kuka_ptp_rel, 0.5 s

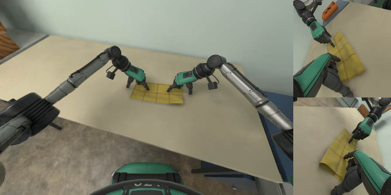R joints 45 43 -37 92 79 -75 -55, 517 -176 794, 5 -5 -100, 16 99 -4, 72, tips 15 -12 123, 15 106 123, 6 43 74, -10 40 66, -22 39 60. L joints 63 25 -55 74 83 -77 -64, 546 49 794, 5 3 -100, 14 99 4, 71, tips 15 12 123, 15 -106 124, 6 -44 74, -10 -41 65, -21 -40 59. Torso joints 214. Base. Head 0 45. Camera 148 0 1253, 58 0 -81, 0 -100 0

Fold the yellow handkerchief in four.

R: PTP_REL {A1 0.93, A2 -1.55, A3 -0.94, A4 -0.95, A5 -0.86, A6 -0.38, A7 0.42}
R: GRIP(69.8)
R: SET_index({index_x 1.0, index_y -4.4, index_z 0.4})
L: PTP_REL {A1 0.31, A2 -1.33, A3 -0.56, A4 -0.59, A5 -0.69, A6 0.07, A7 0.39}
L: GRIP(71.2)
